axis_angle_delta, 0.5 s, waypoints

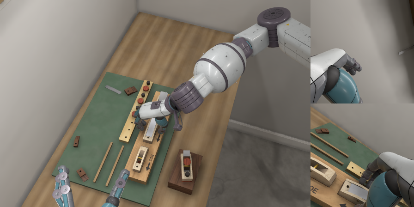R 622 -148 71, 1 -1 -100, 100 8 1, 52, tips 21 22 153, 30 94 155, 6 94 155. L 610 221 427, 33 -93 17, -94 -34 1, 119, tips 22 14 152, 30 -130 154, 6 -130 154. Base. Camera 369 444 1130, 22 -54 -81, -92 -38 1

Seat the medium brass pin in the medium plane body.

right position: -0.1 0.1 3.7; rotation: -0.41 0.90 0.13 0.3; thumb: 0.0 0.0 0.0; index: 0.0 0.0 0.0; middle: 0.0 0.0 0.0
left position: 0.0 0.0 0.0
base: 0.0 0.0 0.0
